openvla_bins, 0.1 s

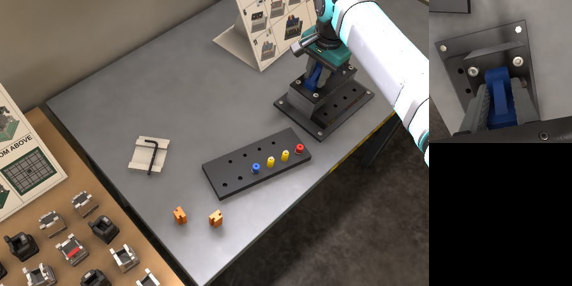R 251 -162 960, 0 55 84, -66 -63 41, 28. Camera 823, 0 -54 -84

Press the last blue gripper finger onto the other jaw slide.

128 128 127 128 128 128 1
